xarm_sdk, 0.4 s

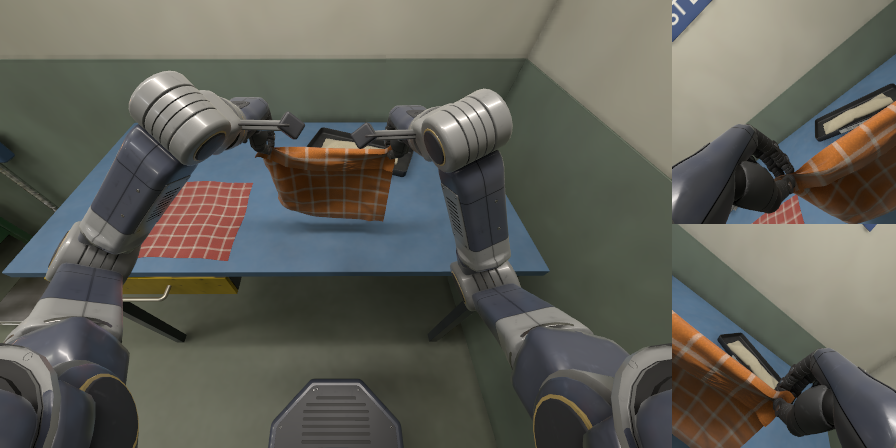R 531 -111 1151, 34 2 -94, 94 5 34, 0, tips 17 44 122, 20 58 125, 4 55 124, -12 52 122, -27 54 109. L 527 133 1166, 34 -1 -94, -94 4 -34, 0, tips 16 -43 122, 20 -57 125, 4 -57 125, -12 -53 122, -27 -55 109. Base. Head 0 52. Camera 109 0 1462, 61 0 -79, 0 -100 0
right.set_servo_cartesian([531.0, -111.4, 1150.6, 160.1, -0.3, 93.1])
right.set_gripper_position(0)
right.move_thumb(16.5, 44.1, 121.7)
right.move_index(20.4, 57.6, 125.1)
right.move_middle(3.9, 54.9, 123.6)
right.move_ring(-12.5, 51.9, 121.8)
right.move_little(-27.4, 54.0, 109.2)
left.set_servo_cartesian([527.3, 133.5, 1166.1, -160.1, 0.0, -92.2])
left.set_gripper_position(0)
left.move_thumb(16.2, -42.7, 122.1)
left.move_index(20.5, -57.2, 125.1)
left.move_middle(4.5, -57.2, 124.7)
left.move_ring(-12.4, -53.0, 121.7)
left.move_little(-27.2, -54.8, 109.5)
base.move(0.0, 0.0, 0.0)
head.move(0.0, 52.0)

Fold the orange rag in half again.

right.set_servo_cartesian([531.0, -111.3, 1150.6, 160.1, -0.2, 93.1])
right.move_thumb(17.0, 52.5, 117.9)
right.move_index(20.0, 48.7, 121.9)
right.move_middle(4.1, 54.1, 123.2)
right.move_ring(-12.5, 51.8, 121.8)
right.move_little(-27.5, 53.9, 109.2)
left.set_servo_cartesian([527.3, 133.6, 1166.1, -160.1, 0.0, -92.2])
left.move_thumb(16.4, -52.5, 118.1)
left.move_index(20.4, -49.6, 122.4)
left.move_middle(4.3, -54.3, 123.3)
left.move_ring(-12.4, -52.9, 121.7)
left.move_little(-27.1, -54.7, 109.5)
base.move(-0.1, 0.0, 0.0)
